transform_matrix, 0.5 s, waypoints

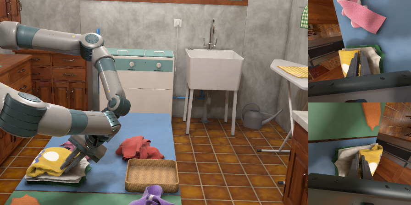R 470 -102 853, -63 18 -75, -76 1 65, 7. L 483 35 858, -65 1 -76, 76 -1 -65, 7. Base. Camera 799 -1265 1476, -1 95 -30, 100 2 3
right matrix: -0.124 -0.763 -0.635 0.470 -0.983 0.009 0.182 -0.102 -0.133 0.647 -0.751 0.853; gripper: 0.007
left matrix: 0.014 0.763 -0.646 0.483 1.000 -0.009 0.011 0.035 0.003 -0.646 -0.763 0.858; gripper: 0.007
base: 0.000 0.000 0.000

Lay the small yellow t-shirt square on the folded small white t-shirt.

right matrix: -0.129 -0.755 -0.643 0.479 -0.983 0.014 0.181 -0.103 -0.127 0.656 -0.744 0.830; gripper: 0.005
left matrix: 0.014 0.743 -0.669 0.493 1.000 -0.009 0.010 0.035 0.001 -0.669 -0.743 0.830; gripper: 0.005
base: 0.000 -0.001 0.000
